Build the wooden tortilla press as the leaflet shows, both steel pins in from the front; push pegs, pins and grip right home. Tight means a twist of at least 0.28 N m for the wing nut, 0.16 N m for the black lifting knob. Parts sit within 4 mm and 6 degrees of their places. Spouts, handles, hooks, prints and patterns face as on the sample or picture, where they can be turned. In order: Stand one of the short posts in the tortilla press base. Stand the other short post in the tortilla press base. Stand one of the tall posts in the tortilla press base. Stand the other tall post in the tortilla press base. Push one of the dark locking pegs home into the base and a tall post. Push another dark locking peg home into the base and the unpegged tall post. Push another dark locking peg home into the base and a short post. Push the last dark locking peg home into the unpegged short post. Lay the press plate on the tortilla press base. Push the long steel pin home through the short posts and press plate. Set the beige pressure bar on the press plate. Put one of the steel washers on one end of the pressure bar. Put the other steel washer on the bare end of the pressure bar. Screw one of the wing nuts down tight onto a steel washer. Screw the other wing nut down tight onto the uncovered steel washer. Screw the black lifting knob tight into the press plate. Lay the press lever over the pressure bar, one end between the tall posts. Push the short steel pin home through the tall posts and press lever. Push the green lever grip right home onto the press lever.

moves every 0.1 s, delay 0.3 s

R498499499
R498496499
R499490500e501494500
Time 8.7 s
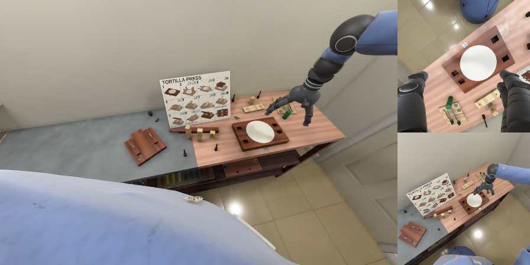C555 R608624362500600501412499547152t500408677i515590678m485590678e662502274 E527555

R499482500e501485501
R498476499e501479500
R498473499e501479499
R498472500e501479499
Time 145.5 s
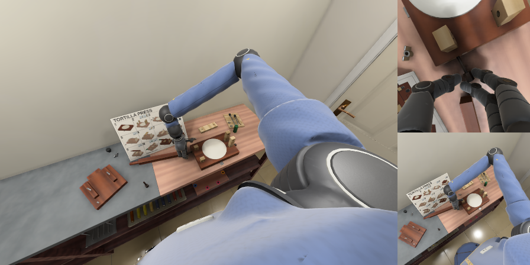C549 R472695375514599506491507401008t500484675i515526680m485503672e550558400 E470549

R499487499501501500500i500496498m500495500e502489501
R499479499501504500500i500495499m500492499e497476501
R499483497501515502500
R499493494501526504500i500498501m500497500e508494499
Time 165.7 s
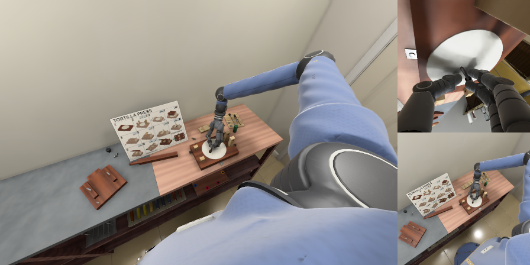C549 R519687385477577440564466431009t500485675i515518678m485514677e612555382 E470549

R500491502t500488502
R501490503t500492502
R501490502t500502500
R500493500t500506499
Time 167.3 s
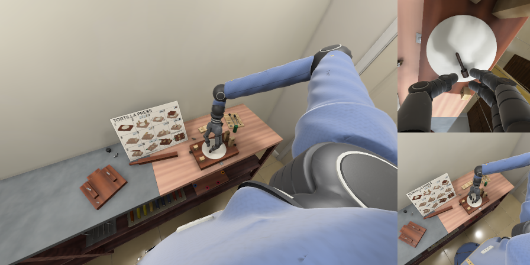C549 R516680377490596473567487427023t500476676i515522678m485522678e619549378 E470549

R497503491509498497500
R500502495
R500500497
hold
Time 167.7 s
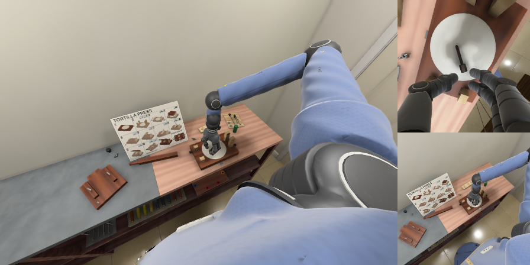C549 R514680371499600498570500429023t500476676i515522678m485522678e612547382 E470549

hold
R498504499500503499500
R498509500500506499500
R499511501500505500500
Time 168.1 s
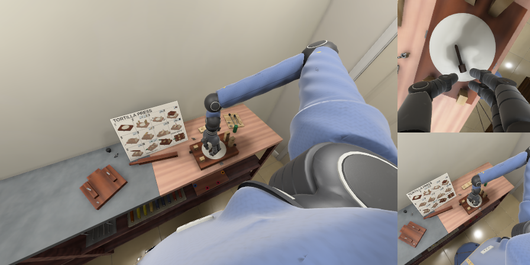C549 R514681371500600500570500429023t500476676i515522678m485522678e610547383 E470549

R500511500500504500500
R500510499
R500509498
R499504499
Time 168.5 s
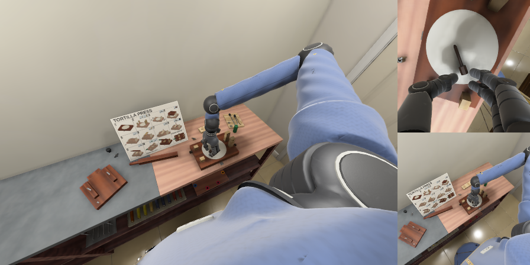C549 R514684371500600500566500425023t500476676i515522678m485522678e608549384 E470549

R500502498t500503500i500496500m500496500
Ri500495500
Rm500496500
Rt500504500i500495500m500496500
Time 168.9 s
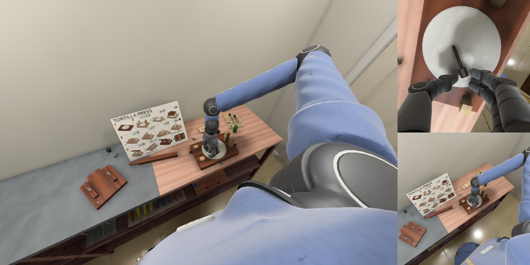C549 R514688372500600500564500423022t500477676i515522678m485522678e607551385 E470549

Ri500495500m500496500
Ri500495500m500496500
Rt500504500i500495500m500496500
Rt500499500i500500499m500496500
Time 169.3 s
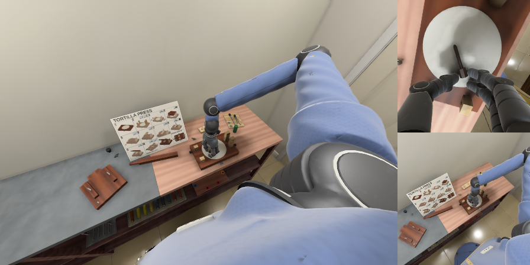C549 R514688372500600500564500423016t500478676i515517678m485517678e608551385 E470549

Ri500501500m500496500
Rm500495500
hold
Rt500503499i500498499m500499499
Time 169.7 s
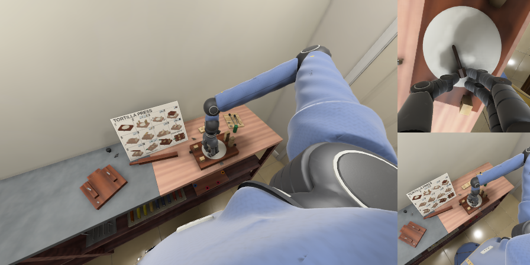C549 R514688372500600500564500423012t500479677i515514678m485512678e608551385 E470549

Rt500509497i500493497m500495497
Rt500515494i500488495m500491495
Rt500515494i500487495m500491495
Rt500513495m500494497
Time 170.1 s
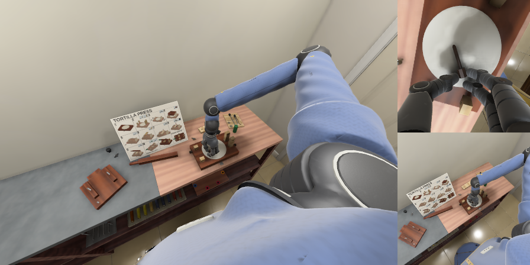C549 R514688372500600500564500424010t500479676i515514678m485508677e608551385 E470549

Rt500512496i500488496
hold
Rm500500501
R499499498t500515494i500484494m500497500
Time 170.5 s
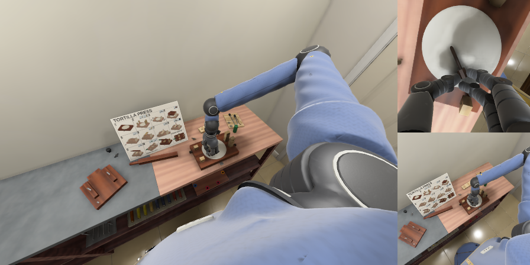C549 R514688372500600500564500424001t500483674i515514677m485499672e607551385 E470549

R496491496500502500500t500522489i500478490m500492496
R491481494501505499500t500523489i500476489m500491495
R479474490501510499500t500523489i500472487m500490495e477486511
R466472485501515498500
R458478481502519497500
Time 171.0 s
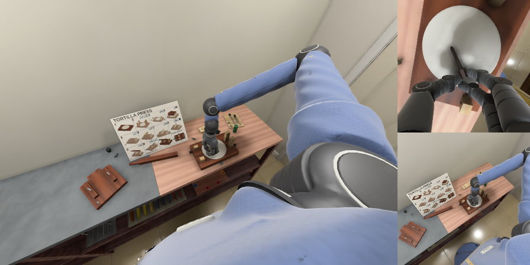C549 R513687371500600500564500423000t500485674i515515678m485497673e607551385 E470549

R454486478502521497500i500471486
R455496476502522497500
R458506474503522498500
R465519472503520498500e436514511
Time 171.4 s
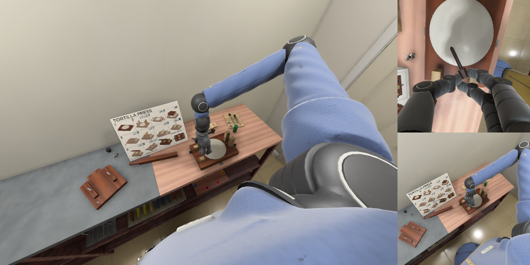C549 R500676366503600502545500411000t500486674i515516678m485496672e590545392 E470549

R472529472502518499500e445521505
R479531476502515499500e458527502
R486530481502511499500e472528501
R496526489501506500500e489522499
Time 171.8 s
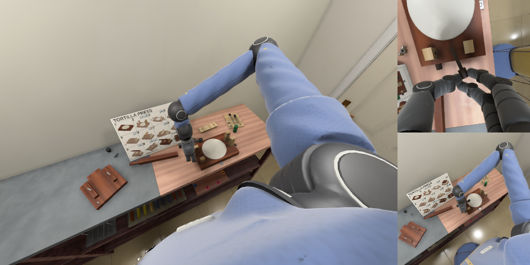C549 R482680355508600504514502401000t500486674i515515678m485496672e559549399 E470549

R502518497501503501500e502515498
R503510498
hold
hold
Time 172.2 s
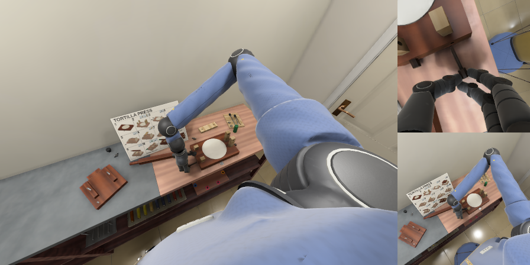C549 R476693347510599504497505400000t500486674i515515678m485496672e544559400 E470549

hold
Rt500521490i500470485
R501498500500501499500
R502497502500503499500
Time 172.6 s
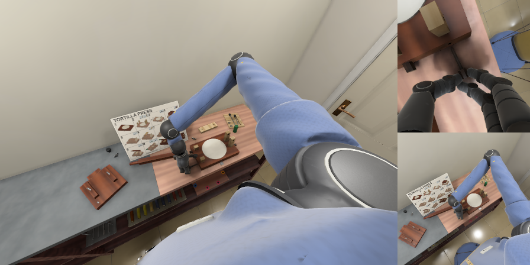C549 R476696347509599505496505400000t500486674i515515678m485496672e544561400 E470549

R502497501
R502498501501502499500
R502499500
R502499500500500500500
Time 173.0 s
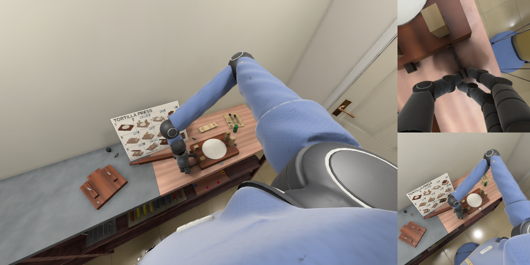C549 R477695348510599504494505400000t500485674i515515678m485496672e545561400 E470549

R503499500
R503499500
R503499500
R504499500
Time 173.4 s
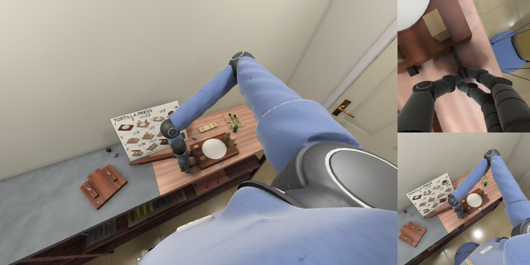C549 R478695348511599505492505400000t500485674i515515678m485496672e546561400 E470549

R500499499
Ri500469484
hold
hold
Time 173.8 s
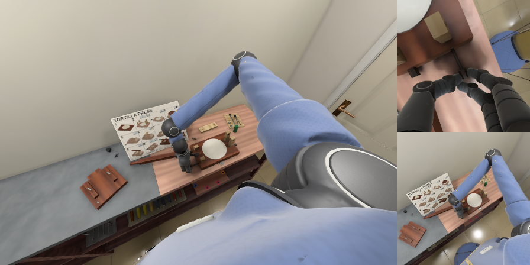C549 R479695349510599504492505400000t500486674i515516678m485496672e548561400 E470549

hold
hold
R504499500
R508499501
R511499502
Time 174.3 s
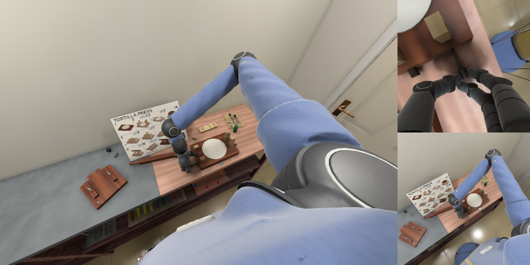C549 R479695349511599504492505400000t500486674i515515678m485496672e547561400 E470549

R513499503501500500500
R513500504t500524487i500473488m500491495
R511500504t500522488i500480491
Rt500520489
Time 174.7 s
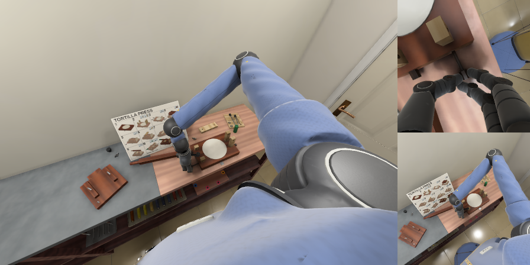C549 R481695350510599505492505400000t500488674i515509676m485497672e550561400 E470549

Rt500518491i500489496m500489496
Rt500515493i500493497m500492497
Rt500495503i500508505m500508505
R502502499t500497502i500507504m500507504
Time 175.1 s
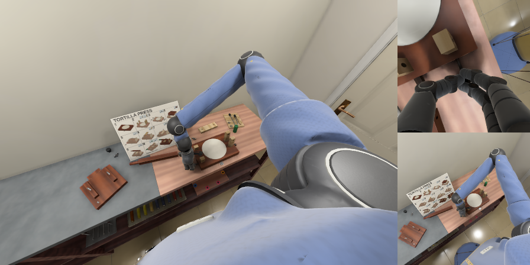C549 R483694351510599505492506400000t500491673i515500673m485497672e554560400 E470549

R506502500500499499500t500500501i500505504m500506504
R511502502t500502499i500504503m500504503
R514503503500499499500t500503498i500502502
R510504502t500504499i500501502m500503502
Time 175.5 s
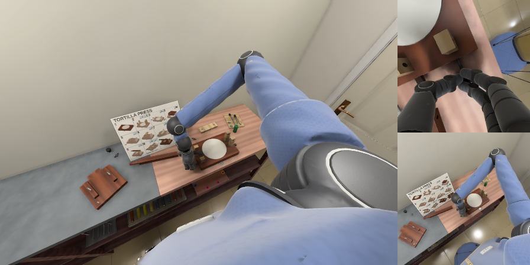C549 R484694351510599505492506400000t500487675i515501674m485498674e554560400 E470549

Rt500505499i500501502m500502502
Rt500506498m500502501
R499499499500500500500t500506497i500500501m500501501
Rt500507497i500499501
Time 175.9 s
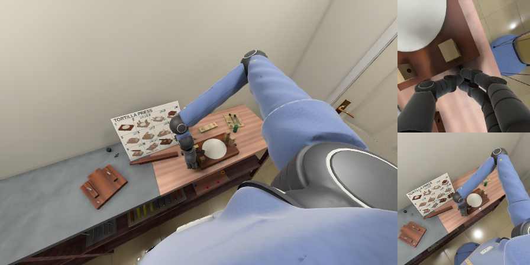C549 R487694353511599505494506400000t500488675i515501674m485498674e558559400 E470549

Rt500507497i500498500
Ri500497500m500499500
Rt500507496i500496499m500499499
Ri500497499m500500499
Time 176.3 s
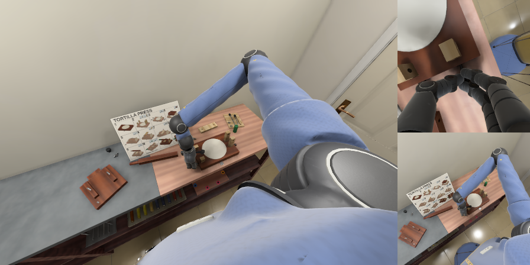C549 R487693352511599505493506400000t500489675i515502675m485499675e558559399 E470549

R499498498t500500498i500504501m500507501
R498497498t500491501i500515503m500518504
R498497498t500486502i500519503m500523504
R499497498i500516502m500521504
R499497497m500519504
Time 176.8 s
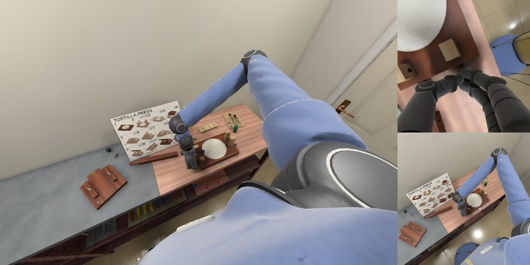C549 R487693352511599505493506400000t500489674i515503675m485502674e558559399 E470549

R499496497m500516504
R500493498m500513503
R500489498t500501500
R500484499m500497500
